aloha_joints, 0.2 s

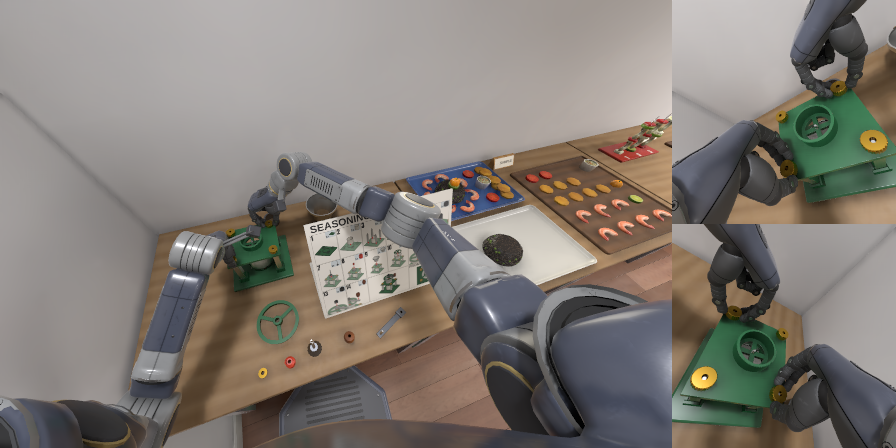R joints -5 70 -68 41 85 -59 -44, 578 127 137, 0 0 -100, 18 98 0, 19, tips 15 27 124, 24 61 126, 6 61 125, -10 40 66, -22 39 59. L joints 56 24 -71 114 -1 -93 41, 462 226 137, -1 0 -100, -93 -37 0, 19, tips 15 -29 124, 24 -63 125, 6 -63 125, -10 -40 65, -21 -39 59. Torso joints 697. Base. Camera 108 -11 691, 61 -10 -79, -17 -99 0
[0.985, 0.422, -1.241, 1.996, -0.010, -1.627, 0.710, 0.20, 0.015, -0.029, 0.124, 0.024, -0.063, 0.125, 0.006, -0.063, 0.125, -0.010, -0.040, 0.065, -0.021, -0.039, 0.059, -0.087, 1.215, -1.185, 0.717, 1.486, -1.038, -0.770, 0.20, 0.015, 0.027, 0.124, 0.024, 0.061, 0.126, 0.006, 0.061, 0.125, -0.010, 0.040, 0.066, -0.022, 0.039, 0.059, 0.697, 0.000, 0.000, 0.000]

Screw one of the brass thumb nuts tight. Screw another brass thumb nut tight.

[1.093, 0.420, -1.263, 2.006, 0.132, -1.531, 0.483, 0.03, 0.016, -0.043, 0.120, 0.023, -0.059, 0.124, 0.006, -0.057, 0.123, -0.010, -0.040, 0.063, -0.021, -0.039, 0.056, -0.041, 1.200, -1.251, 0.850, 1.334, -0.956, -0.426, 0.03, 0.016, 0.041, 0.121, 0.023, 0.055, 0.124, 0.006, 0.058, 0.124, -0.010, 0.040, 0.063, -0.021, 0.040, 0.057, 0.696, 0.000, 0.000, 0.000]
